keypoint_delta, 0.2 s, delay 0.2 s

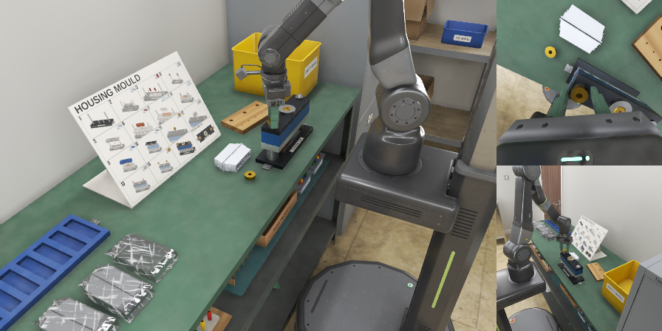R 57 615 1068, 0 100 1, -9 -1 100, 42. Base. Camera 761, -1 59 81, 100 2 0

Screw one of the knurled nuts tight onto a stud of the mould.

R501500500530500512468500489 B500500500
